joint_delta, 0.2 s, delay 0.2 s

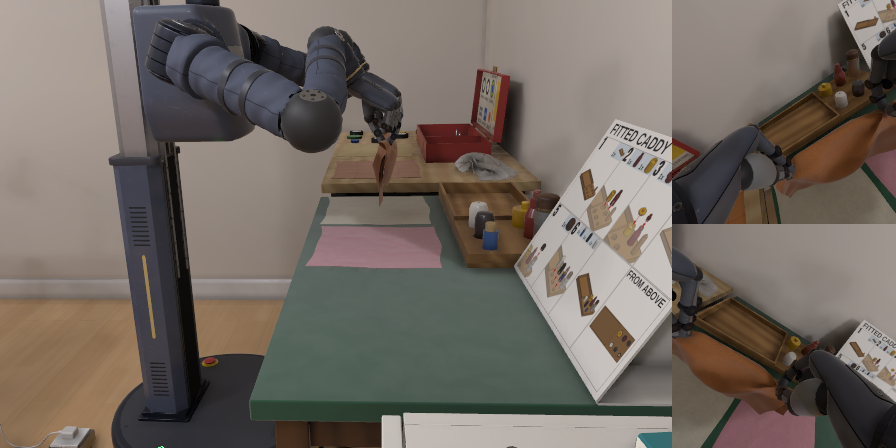R joints 67 36 -65 136 46 -104 85, 427 -74 951, 0 12 -99, 100 0 0, 0, tips 18 51 122, 18 64 124, 6 45 62, -10 43 56, -22 42 51. L joints 66 42 -63 138 45 -101 83, 432 103 952, 3 -12 -99, -100 -1 -3, 0, tips 13 -44 125, 22 -47 124, 6 -56 127, -10 -43 56, -22 -42 51. Torso joints 636. Base. Camera 453 -1313 1150, -10 95 -29, 100 9 -3

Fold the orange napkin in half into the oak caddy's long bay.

R515453486413463535461500t501519490i502478492m500500500r500500500l501499501 L491543521439499575430500t505475490i498509496m500514494r500500500l501501500 B500500500
